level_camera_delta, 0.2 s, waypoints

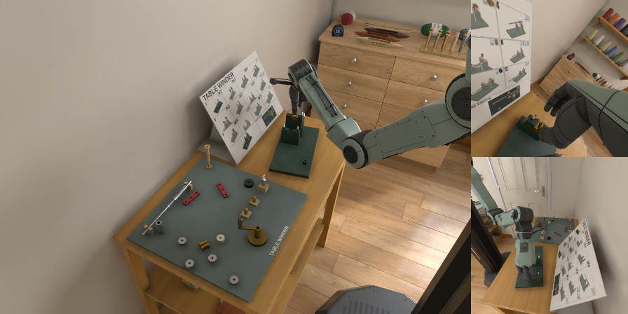R 229 850 1261, 1 100 2, 29 -2 96, 35, tips 20 28 148, 30 83 150, 8 83 150, -13 48 79. Base. Camera 976, -1 66 75, 100 2 0

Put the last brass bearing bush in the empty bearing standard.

R499499499500500500499t500500500i500499500m501499500r500500500 B500500500
